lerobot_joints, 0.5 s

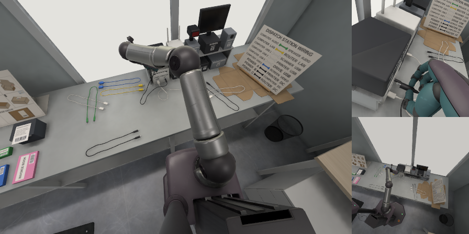R joints -16 58 33 55 111 -83 -44, 691 217 187, 29 6 -96, 21 -98 0, 1, tips 18 35 106, 19 56 108, 7 45 62, -10 43 56, -22 42 51. Torso joints 685. Base. Head -6 61. Camera 9 148 753, 48 -6 -87, -11 -99 0
{"j1.pos": -15.6, "j2.pos": 58.5, "j3.pos": 32.8, "j4.pos": 55.2, "j5.pos": 111.3, "j6.pos": -83.1, "j7.pos": -44.4, "grip.pos": 1, "thumb_x.pos": 18.2, "thumb_y.pos": 34.8, "thumb_z.pos": 106.1, "index_x.pos": 19.0, "index_y.pos": 55.9, "index_z.pos": 107.6, "middle_x.pos": 6.8, "middle_y.pos": 45.2, "middle_z.pos": 62.1, "ring_x.pos": -10.0, "ring_y.pos": 43.5, "ring_z.pos": 55.7, "little_x.pos": -21.9, "little_y.pos": 42.1, "little_z.pos": 50.9, "t1.pos": 685.3, "forward.pos": 0.0, "left.pos": 0.0, "turn_left.pos": 0.0, "pan.pos": -6.4, "tilt.pos": 60.8}

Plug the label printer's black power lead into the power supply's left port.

{"j1.pos": -16.8, "j2.pos": 61.3, "j3.pos": 32.5, "j4.pos": 49.2, "j5.pos": 110.9, "j6.pos": -84.0, "j7.pos": -47.3, "grip.pos": 0, "thumb_x.pos": 18.9, "thumb_y.pos": 40.4, "thumb_z.pos": 103.6, "index_x.pos": 19.8, "index_y.pos": 50.6, "index_z.pos": 105.0, "middle_x.pos": 6.8, "middle_y.pos": 45.2, "middle_z.pos": 62.0, "ring_x.pos": -10.2, "ring_y.pos": 43.3, "ring_z.pos": 55.7, "little_x.pos": -21.4, "little_y.pos": 41.9, "little_z.pos": 51.4, "t1.pos": 685.3, "forward.pos": 0.0, "left.pos": -0.2, "turn_left.pos": 0.0, "pan.pos": -6.3, "tilt.pos": 60.8}
